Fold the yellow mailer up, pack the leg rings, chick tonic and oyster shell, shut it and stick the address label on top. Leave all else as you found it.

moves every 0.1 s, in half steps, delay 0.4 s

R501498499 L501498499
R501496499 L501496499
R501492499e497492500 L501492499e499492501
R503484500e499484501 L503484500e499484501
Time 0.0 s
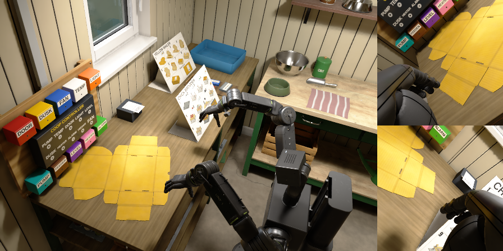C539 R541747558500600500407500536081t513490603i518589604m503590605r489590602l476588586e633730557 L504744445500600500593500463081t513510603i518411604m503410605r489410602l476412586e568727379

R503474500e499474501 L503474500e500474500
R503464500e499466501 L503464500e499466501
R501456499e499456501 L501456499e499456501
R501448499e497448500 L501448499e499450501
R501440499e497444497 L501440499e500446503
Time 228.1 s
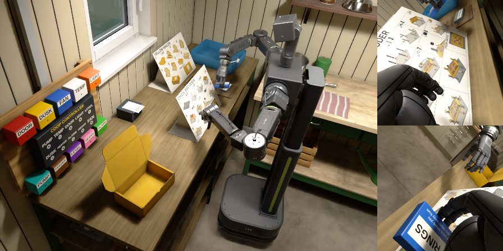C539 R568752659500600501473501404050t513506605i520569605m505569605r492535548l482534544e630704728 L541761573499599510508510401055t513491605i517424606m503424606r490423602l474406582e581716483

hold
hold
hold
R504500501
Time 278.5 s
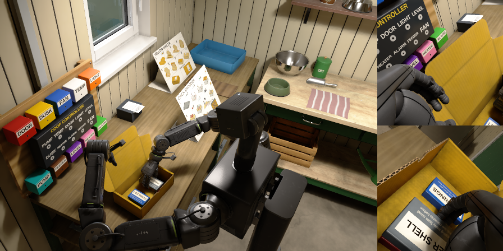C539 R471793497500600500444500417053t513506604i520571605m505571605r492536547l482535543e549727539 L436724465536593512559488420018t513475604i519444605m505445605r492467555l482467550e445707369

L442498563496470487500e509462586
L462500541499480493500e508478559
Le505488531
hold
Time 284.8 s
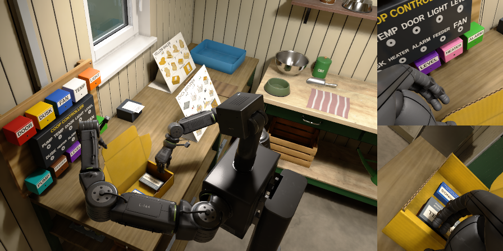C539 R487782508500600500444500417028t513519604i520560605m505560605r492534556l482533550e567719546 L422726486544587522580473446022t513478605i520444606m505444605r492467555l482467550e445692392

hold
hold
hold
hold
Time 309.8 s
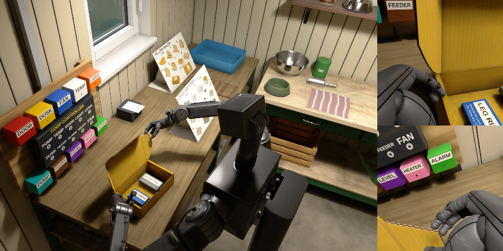C539 R466755537454553428428525565022t513522605i520557605m506557605r492534555l482533550e577715548 L447780459538574556587492452049t514491605i520430605m505430605r492466555l482468550e459733349

Rt500505500i500494500m500494500
Rt500505500i500494500m500494500
Rt500505500i500494500m500494500 Lt489496498
Rt500506500i500494500m500494500
Rt500503499i500498499m500499499
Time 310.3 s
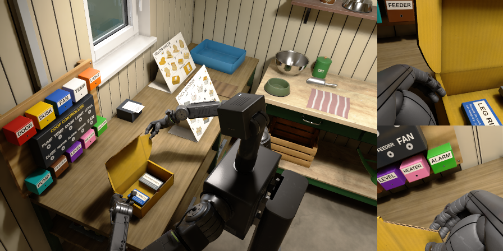C539 R466755537454553428428525565011t513528605i520551606m505552605r492534555l482533550e577715548 L447780459538574556587492452049t513491605i520430605m505430605r492466555l482468550e459733349

R504500499503506503500t501509496i499496497m499497497r500500499l501500499 Li499503500
R514498492510516507500t502516493i498494497m499494496r500500497l501500498
R523496486513522513500t502518492i498492497m499492496
R527496482513524513500t501516493i498492497l501500498
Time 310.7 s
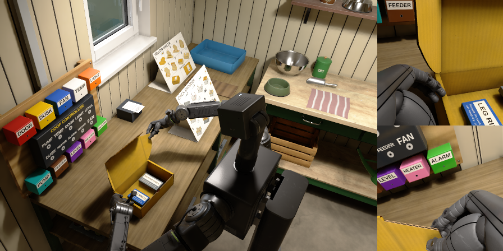C539 R466755537454553428428525565001t513532605i520545606m506546606r492534555l482533550e577715548 L447780459537574556587493452048t511491604i520430605m505430605r492466555l482468550e459733349

R526496480513524513500i498491496m499491495r500500498l501500498
R524498482513524513500r500500498 Lt491496500i498503500
R527500479514526511500r500500498l500500498 Lt492497500
R531502475513532510500
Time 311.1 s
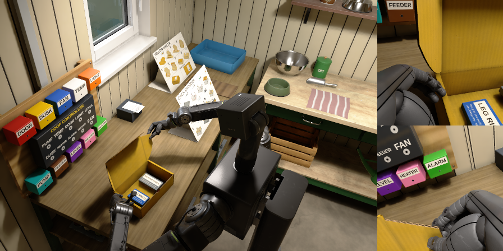C539 R467755535446554436433519572000t513534604i520545605m505546605r492534553l482533548e580714548 L447780459537574556587493452048t512491604i520430605m505430605r492466555l482468550e459733349

R534502472510538507500r500500498l500500498
R533502471507540504500
R526502472503536503500
R514500477501528501500i498493497r500501498l500501499
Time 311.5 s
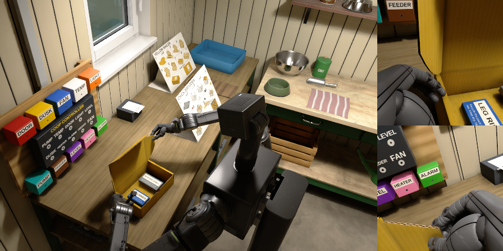C539 R471755532434555448443508582000t513534604i520544605m504546605r492534551l483533546e586717547 L447780459538574556587492452048t512491604i520430605m505430605r492466555l482468550e459733349

R504498482497520500500 Lt493497499
R497496483494510497500 Li498503500
R493496482490504496500e483498503
R489496480487500496500 Lt494497500
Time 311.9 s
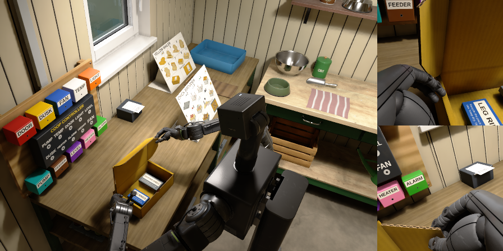C539 R476755528423554466462503592000t512534604i520543605m504547605r492534549l482533544e590724545 L447780459538574556587492452048t512491604i520430605m505430605r492466555l482468550e459733349

R489496483487500496500
Rt503515494i498491496r499501499l500501499
Lt495497500
R497502494499498499500i497490496m501493497
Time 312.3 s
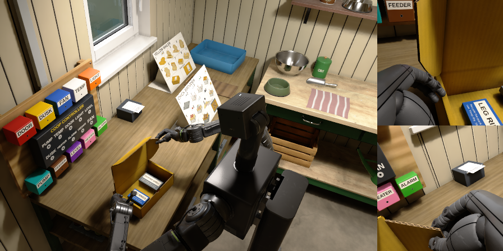C539 R476754526422554470468507595000t512535604i520544605m504546605r492535548l482534544e588726545 L447780459537574556587492452048t511491604i520430605m505430605r492466555l482468550e459733349

hold
hold
Rt501516493m499495498r500501500 Lt496497500
R497500497t500512495i499492497m499496498
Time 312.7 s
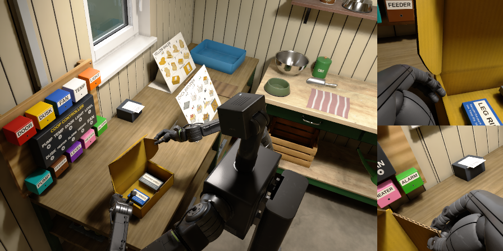C539 R475753525422554467468511594000t513534604i521545605m504544604r491535547l482535543e586725545 L447780459538574556587492451048t511491604i520430605m505430605r492466555l482468550e459733349

R494500497497500497500t500504499i500497499m500499500r500501500
R492498494493498496500t500499500i500501500m501500500r500499500 Lt496497500
R493496487490496496500t500499500m501502500r500499500
R497494480489490497500t500498500i500502500m500502500 Lt496497500i498503501
R503494475492484497500t500498500i500502500m500503500 Lt497497500
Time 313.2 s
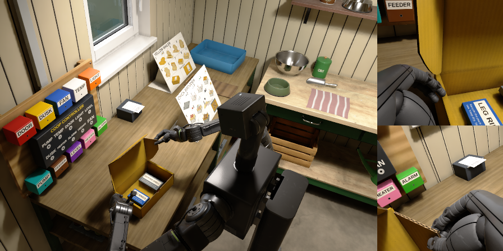C539 R475753524422554467468512594000t513534604i519545605m505544604r491536547l482535543e586725545 L447780459538574556587492451048t512491605i520430605m505430605r492466555l482468550e459733349

R506494475496480499500t500495500i500506500m500506500r500500501l500500501
R503494475499476499500t500489500i500512499m500512500r500498502 Li498503500
R500496477500472500500i500511498m500510501r500499505l500498504
R496498479500468500500i500509498l500499503
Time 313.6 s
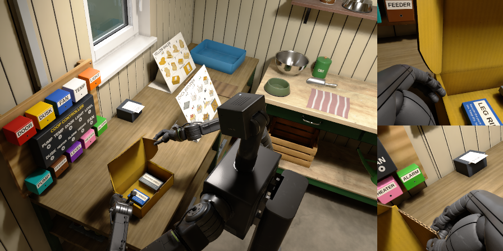C539 R474753523424553463467516593003t513531604i520548606m506546604r491535547l482535543e585725545 L447780459538574556587492451048t512491605i520431605m505430605r492466555l482468550e459733349

R494500480500466500500m499503501r500500503l501499505
R493500482500464500500r500500502
R490500484500466500500i500499500r500500502l501499502 Li498503499
R492498489500476500500i500497501l500500501 Lt497497499
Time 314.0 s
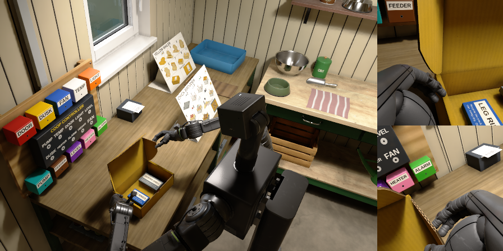C539 R475752518430553453455518588023t513523604i520560605m506557605r492534549l482534544e586723546 L447780459537574556587493451048t512491605i520431606m505430605r492466555l482468550e459733349

R494498494500486500500i500496501r500500502l500500501
R500500497i501495501l500500501
Ri501494500 L507514501i499501500
R501500499
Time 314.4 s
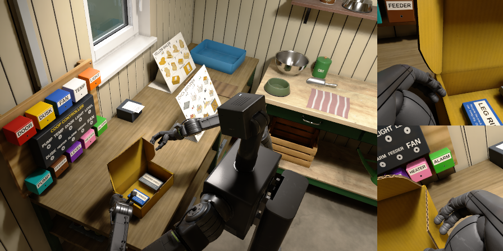C539 R474752515441553440439518577030t513520604i519565604m505559605r492534553l482533549e586720546 L447780459537574556587493451048t512491605i520431606m505430605r492466555l482468550e459733349

Ri500495500
Li499501501
R501500507499498499500t500494500i500504500m500506500 Lt498497501i500502501m500501501
R503500520497494497500t500491500i501509500m500509500 Lm500501500
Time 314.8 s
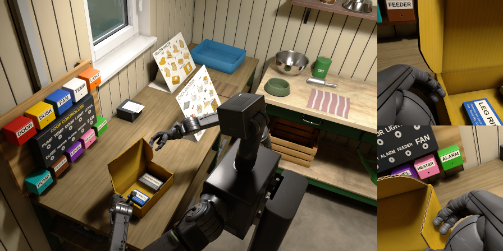C539 R474752514444553436434518573028t513520604i520561605m505559605r492534555l482533550e586719547 L447780458537574556587492452048t513491604i519431605m505430605r492466555l482468550e459733349

R505502540496490496500i501511500
R505504559494486494500i500510500 Lt497497500m500501500
R501502575494486494500i500507500 L503508500t496497500
R498502581496488496500i500502500 L497496491i499502500
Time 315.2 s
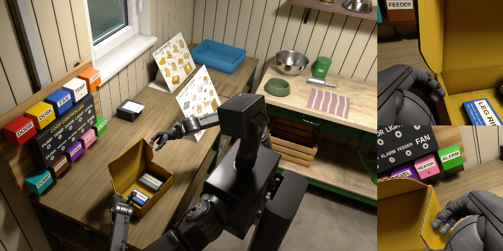C539 R474752514445553436434519573028t513519604i520559605m505561606r492534555l482533550e586719547 L447780458537574556587493452047t513491604i520431605m505430605r492466555l482468550e459733349

R494502576503484500500i500498500 L479480484499504501500
R492500566513478504500i500497500 L452460477501514504500t495497500i498503500
R490496552520472511500 L428440478507522507500t499500500i500501500
R487494544524468513500 L414432481510528510500t502502500i500499500
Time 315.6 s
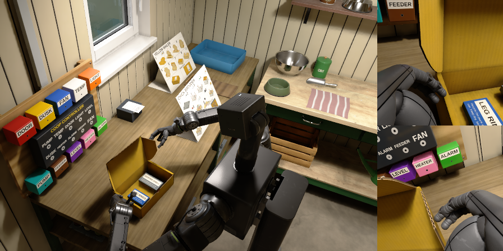C539 R475752522451553431430523568046t513511604i520571605m505568606r492534555l482533550e587715547 L447780458538574556587492452046t514490605i521431606m505432605r492466555l482468550e459733349

R480494534527466516500 L408426495511532511500
R472496525527466516500e453518498 L412422513511534511500
R465498515527466516500 L425418535511534511500
R460498511527466516500 L437414553513534510500
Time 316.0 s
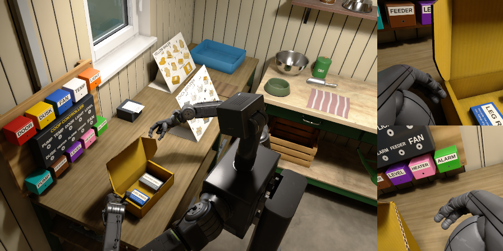C539 R473753535458556428422519560046t513511604i520569605m505568606r492534555l482533550e585715547 L440775456540575553584494446042t510487605i519434606m505432605r492466555l482468550e458727347

R459498507528466514500 L446416562511532511500
R459496504527468516500 L451422565511532511500
R460496494524472513500 L464442563510526510500
R462496479517480509500 L483474562
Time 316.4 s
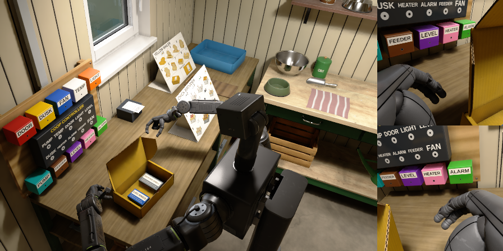C539 R469752540467563430411504545045t513511604i520569605m505568606r492534555l482533550e578718547 L425763457545574550573502431045t512490605i519432606m505432605r492466555l482468550e454722351

R466496466511488506500 L498504552503508503500
R475498463506494503500 L505516540
R485498470 L507516524
R493498482
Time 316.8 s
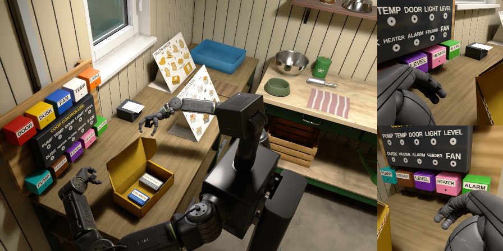C539 R462752541475571434404490526045t513511604i520569605m505568606r492534555l482533550e568721546 L416750467550574546558511419045t512490605i519432606m505432605r492466555l482468550e449723366

hold
L503500500
hold
hold
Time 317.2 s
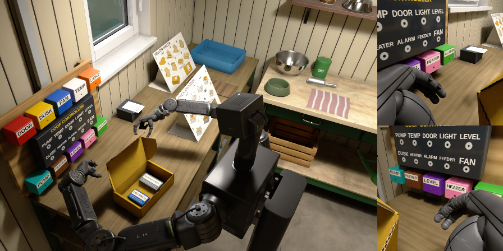C539 R457752536477574436403487520045t513511604i520569605m505568606r492534555l482533550e563722545 L416751475551574545555512417045t512490605i519432606m505432605r492466555l482468550e448724374

hold
hold
R503498497 L504498499
hold
hold
L503498497
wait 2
R504498496 L507498499
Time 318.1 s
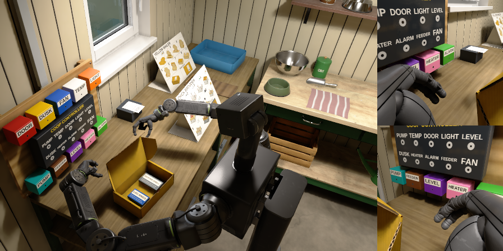C539 R457752535477574436403487520045t513511604i520569605m505568606r492534555l482533550e563722545 L417751476550574545555512417045t512490605i519432606m505432605r492466555l482468550e448725374

R507496490 L511496497
R513494482 L521496496
R516494473 L530494496
R517492466 L537492497
R517492463 L541492499
R514492461e513488504 L542492500
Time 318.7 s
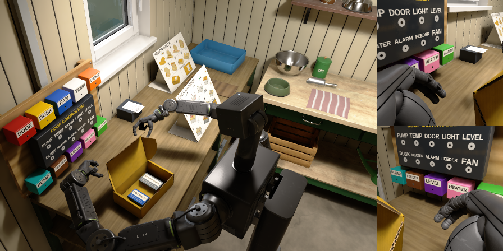C539 R457752534477574437403487520045t513511604i520569605m505568606r492534555l482533550e563722545 L418751476550574545555512417045t512490605i519432606m505432605r492466555l482468550e448724374

R510494459 L541494505
R505496459 L541496510t501500500
R503498458 L539498514
R513500459 L544500505t503499500e500494492
